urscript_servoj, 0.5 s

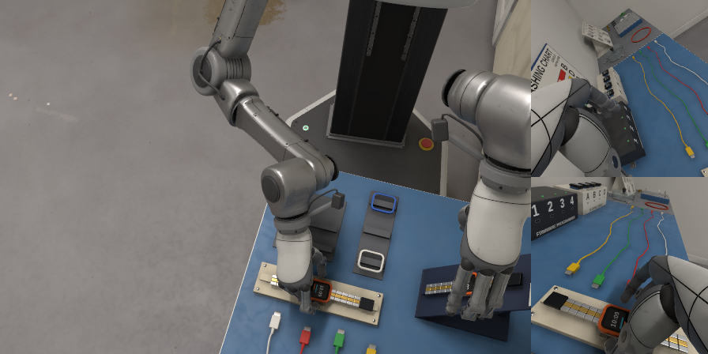R joints 20 23 -38 103 10 -61 65, 642 -95 26, 9 42 -91, 99 -13 4, 34, tips 14 15 126, 17 83 126, 7 48 72, -11 45 64. L joints 63 20 -27 104 28 -116 50, 691 80 371, 0 0 -100, -100 0 0, 104, tips 9 10 133, 25 -112 135, 6 -113 135, -11 -113 131. Torso joints 752. Camera 1021 -121 1155, -47 -9 -88, -17 99 -1
servoj([0.3525, 0.4037, -0.6546, 1.7983, 0.1813, -1.0713, 1.1348]) # right
rq_move(172) # right
set_thumb([0.014, 0.015, 0.126]) # right
set_index([0.017, 0.083, 0.126]) # right
set_middle([0.007, 0.048, 0.072]) # right
set_ring([-0.011, 0.045, 0.064]) # right
servoj([1.0913, 0.3452, -0.4797, 1.8193, 0.4948, -2.0211, 0.8784]) # left
rq_move(0) # left
set_thumb([0.009, 0.010, 0.133]) # left
set_index([0.025, -0.112, 0.135]) # left
set_middle([0.006, -0.113, 0.135]) # left
set_ring([-0.011, -0.113, 0.131]) # left
set_torso([0.752])

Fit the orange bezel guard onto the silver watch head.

servoj([0.3543, 0.4140, -0.6478, 1.8236, 0.1924, -1.0919, 1.1340]) # right
rq_move(167) # right
set_thumb([0.013, 0.014, 0.127]) # right
set_index([0.016, 0.086, 0.127]) # right
set_middle([0.007, 0.047, 0.079]) # right
set_ring([-0.011, 0.043, 0.071]) # right
